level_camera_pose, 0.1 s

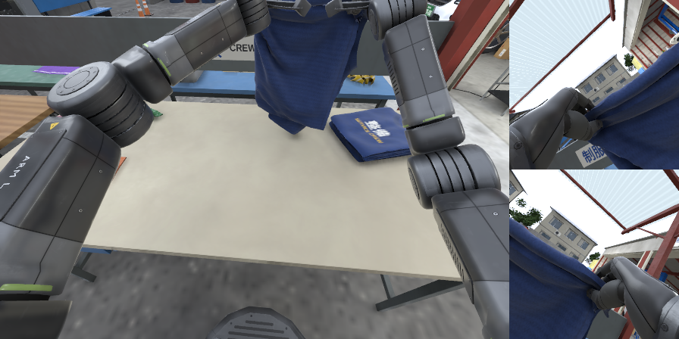R 251 97 661, 7 57 82, 5 -82 57, 1, tips 17 41 123, 22 59 126, 0 55 126, -12 50 122, -28 50 110. L 22 97 688, 7 57 82, -5 82 -57, 1, tips 17 -39 124, 22 -58 127, 1 -53 126, -12 -45 120, -28 -49 109. Base. Head 5 44. Camera 1355, 0 74 67, 100 1 0
R563524415507557582505418557001t500500500i500500500m500500500r500500500l500500500 L505524422507557582495582443001t500500500i500500500m500500500r500500500l500500500 B500500500 E500500

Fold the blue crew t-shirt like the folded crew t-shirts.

R563524415507557582505418557000t506541474i497473487m504485492r500499500 L505524422507557582495582443000t505457474i497531485m504514492r501501500
